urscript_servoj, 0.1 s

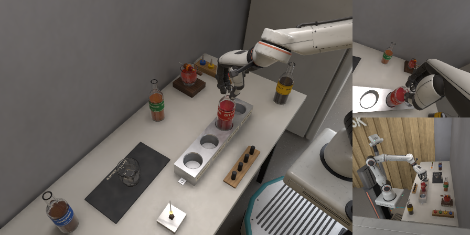R joints -37 -17 122 -55 67 51, 466 186 235, 0 -2 -100, 96 -28 0, 16, tips 22 45 176, 33 83 178, 8 82 178, -14 61 80, -31 59 72. Torso joints 409. Base. Camera 54 809 916, 50 -45 -74, -69 -72 -3
servoj([-0.6515, -0.2929, 2.1361, -0.9519, 1.1609, 0.8922])
rq_move(225)
set_thumb([0.022, 0.045, 0.176])
set_index([0.033, 0.083, 0.178])
set_middle([0.008, 0.082, 0.178])
set_ring([-0.014, 0.061, 0.080])
set_little([-0.031, 0.059, 0.072])
set_torso([0.409])
set_base([0.000, 0.000, 0.0000])

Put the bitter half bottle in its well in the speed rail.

servoj([-0.6513, -0.2806, 2.1826, -0.9584, 1.1013, 0.9550])
rq_move(253)
set_thumb([0.024, 0.074, 0.166])
set_index([0.031, 0.069, 0.172])
set_middle([0.007, 0.066, 0.170])
set_ring([-0.014, 0.060, 0.080])
set_little([-0.030, 0.059, 0.072])
